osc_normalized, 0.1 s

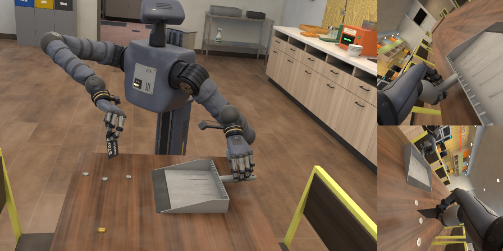R 481 209 115, 47 36 -80, -14 93 34, 0, tips 16 39 124, 24 48 125, 7 50 125, -10 43 56, -22 42 51. L 284 590 52, 9 29 -95, -71 -65 -27, 19, tips 15 -28 124, 20 -62 125, 4 -62 125, -13 -63 121, -28 -58 109. Camera 1246 1041 661, -76 -52 -39, -60 79 11

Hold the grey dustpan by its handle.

[0.001, 0.061, -0.028, 0.000, 0.000, 0.000, 1.00, 0.000, 0.000, 0.000, 0.000, 0.000, 0.000, 0.000, 0.000, 0.000, 0.000, 0.000, 0.000, 0.000, 0.000, 0.000, 0.033, 0.010, 0.009, -0.027, -0.024, -0.035, 0.92, 0.000, 0.000, 0.000, 0.000, 0.000, 0.000, 0.000, 0.000, 0.000, 0.000, 0.000, 0.000, 0.000, 0.000, 0.000]
